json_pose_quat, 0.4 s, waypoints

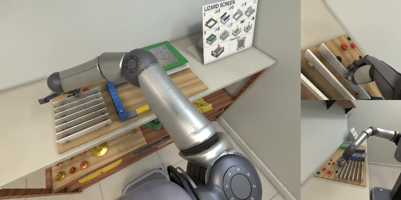R 598 116 921, 0 0 -100, 100 0 0, 0, tips 13 34 104, 20 46 105, 5 46 105, -8 34 52. Base. Head -27 56. Camera 115 -32 1414, 50 -25 -83, -45 -89 0
{"arm": {"position": [0.598, 0.116, 0.921], "rotation": [0.001, -0.707, -0.707, 0.002], "gripper": 0.000, "thumb": [0.013, 0.034, 0.104], "index": [0.020, 0.046, 0.105], "middle": [0.005, 0.046, 0.105], "ring": [-0.008, 0.034, 0.052]}, "base": [0.000, 0.000, 0.000], "head": [-0.464, 0.970]}

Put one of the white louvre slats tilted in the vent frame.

{"arm": {"position": [0.598, 0.107, 0.983], "rotation": [0.009, -0.707, -0.707, 0.006], "thumb": [0.014, 0.047, 0.099], "index": [0.018, 0.040, 0.102], "middle": [0.005, 0.040, 0.102], "ring": [-0.008, 0.034, 0.050]}}
